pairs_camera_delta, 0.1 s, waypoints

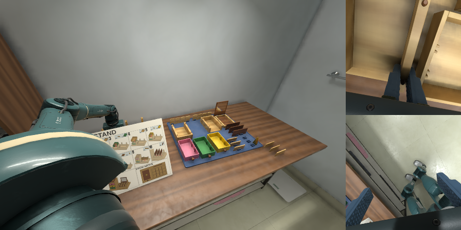R 432 174 109, 0 83 55, 0 55 -83, 110. L -351 147 801, -1 83 56, 94 -19 29, 11. Base. Head 40 34. Camera 625, 0 -83 -56

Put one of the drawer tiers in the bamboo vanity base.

R: position x=+0 y=+0 z=+1 rotation rx=+0.0 ry=-0.5 rz=-0.3 | L: position x=+0 y=+0 z=+0 rotation rx=-0.3 ry=+0.3 rz=+0.0 grip=+9 | base forward=+0 left=+0 turn_left=+0.0 | head pan=+0.4 tilt=+0.6
